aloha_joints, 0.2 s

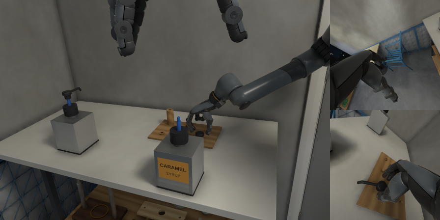R joints -25 46 -7 103 6 -47 63, 409 -506 854, 2 0 -100, 80 -60 2, 48, tips 17 14 124, 26 79 125, 6 79 124, -13 41 66. L joints 68 52 -42 119 57 -101 68, 571 87 1292, 0 0 -100, -100 0 0, 96, tips 17 13 122, 29 -106 123, 6 -107 125, -18 -107 121. Torso joints 794. Base. Camera 620 357 1322, -8 -92 -39, -99 12 -6
[1.184, 0.911, -0.737, 2.077, 0.995, -1.754, 1.181, 1.00, 0.017, 0.013, 0.122, 0.029, -0.106, 0.123, 0.006, -0.107, 0.125, -0.018, -0.107, 0.121, -0.439, 0.805, -0.117, 1.794, 0.105, -0.816, 1.106, 0.50, 0.017, 0.014, 0.124, 0.026, 0.079, 0.125, 0.006, 0.079, 0.124, -0.013, 0.041, 0.066, 0.794, 0.000, 0.000, 0.000]

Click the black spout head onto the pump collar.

[1.183, 0.912, -0.737, 2.078, 0.995, -1.754, 1.181, 1.00, 0.017, 0.013, 0.122, 0.029, -0.106, 0.123, 0.006, -0.107, 0.125, -0.018, -0.107, 0.121, -0.421, 0.789, -0.143, 1.747, 0.069, -0.788, 1.112, 0.43, 0.017, 0.018, 0.124, 0.026, 0.074, 0.125, 0.006, 0.074, 0.124, -0.013, 0.041, 0.066, 0.794, 0.000, 0.000, 0.000]
